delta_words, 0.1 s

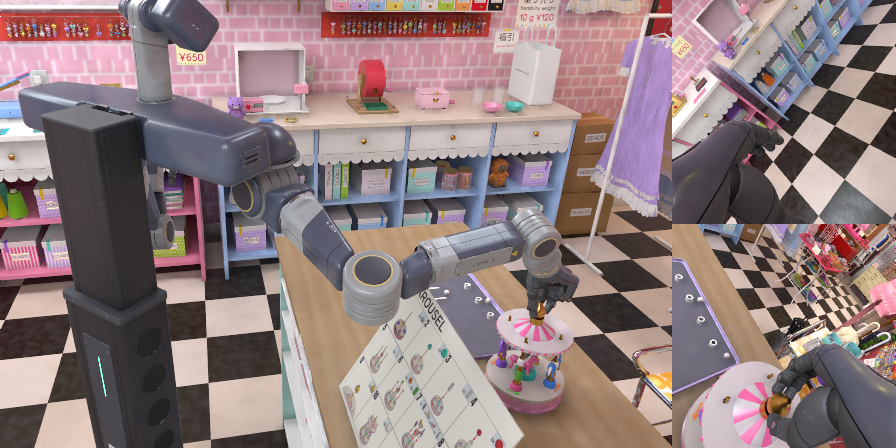R 420 654 968, -1 100 -1, 74 1 67, 19, tips 15 29 124, 24 63 125, 6 64 125, -10 40 59, -21 40 53. L -435 640 1586, 0 100 -1, -15 -1 -99, 96, tips 15 12 123, 21 -106 124, 4 -106 125, -13 -107 122, -28 -104 102. Base. Camera 858, 1 44 90, 100 -3 0

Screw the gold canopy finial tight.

R left 1 away 1 cw 22 close 15t501510498i499495499m500494498r500501499l500500499 L right 0
